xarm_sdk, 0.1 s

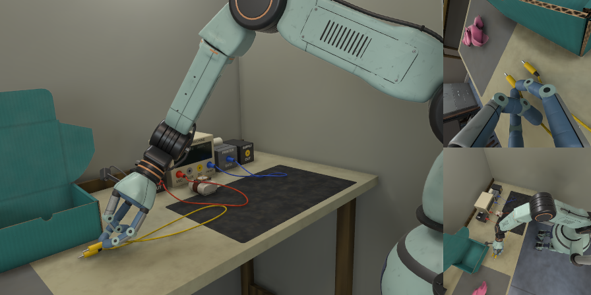R 508 356 41, 1 71 -70, -1 -70 -71, 14, tips 0 28 101, 8 1 144, -9 1 145. Base. Camera -155 630 391, 71 -66 -24, -69 -73 -5
arm.set_servo_cartesian([507.7, 356.0, 40.6, -134.5, 0.0, -1.1])
arm.set_gripper_position(84)
arm.move_thumb(0.0, 28.1, 101.1)
arm.move_index(8.3, 0.6, 144.2)
arm.move_middle(-8.7, 0.7, 144.8)
base.move(0.0, 0.0, 0.0)

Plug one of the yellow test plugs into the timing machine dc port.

arm.set_servo_cartesian([507.7, 356.1, 60.2, -134.4, 0.1, -1.1])
arm.set_gripper_position(2)
arm.move_thumb(0.0, 27.1, 99.1)
arm.move_index(-2.0, -1.0, 139.4)
arm.move_middle(1.9, -1.6, 139.5)
